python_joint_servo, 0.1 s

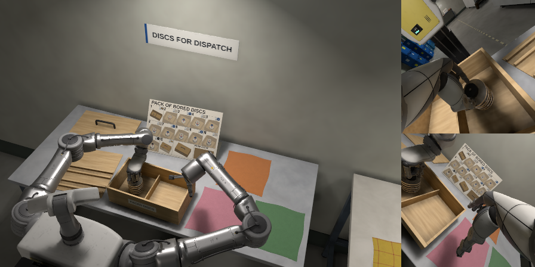R joints 67 74 -52 115 -108 69 -138, 576 -211 232, 0 0 -100, 95 30 0, 104, tips 9 -10 133, 25 112 135, 6 113 135, -11 113 131. L joints 83 31 -78 73 121 -103 -120, 611 94 105, -1 0 -100, 100 0 -1, 30, tips 13 -18 134, 17 -83 136, 7 -47 79, -11 -44 71. Torso joints 694. Base. Camera -433 -581 1539, 70 23 -68, 33 -95 2
right.servo_j([1.175, 1.284, -0.907, 2.008, -1.880, 1.209, -2.412])
right.gripper.move(0.104)
right.move_thumb(0.009, -0.010, 0.133)
right.move_index(0.025, 0.112, 0.135)
right.move_middle(0.006, 0.113, 0.135)
right.move_ring(-0.011, 0.113, 0.131)
left.servo_j([1.453, 0.549, -1.358, 1.280, 2.116, -1.806, -2.102])
left.gripper.move(0.030)
left.move_thumb(0.013, -0.018, 0.134)
left.move_index(0.017, -0.083, 0.136)
left.move_middle(0.007, -0.047, 0.079)
left.move_ring(-0.011, -0.044, 0.071)
torso.move(0.694)
base.move(0.000, 0.000, 0.000)

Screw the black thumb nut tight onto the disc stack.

right.servo_j([1.178, 1.284, -0.906, 2.007, -1.878, 1.212, -2.412])
left.servo_j([1.460, 0.578, -1.371, 1.295, 2.152, -1.746, -2.032])
left.gripper.move(0.031)
left.move_thumb(0.013, -0.019, 0.134)
left.move_middle(0.007, -0.047, 0.080)
torso.move(0.692)
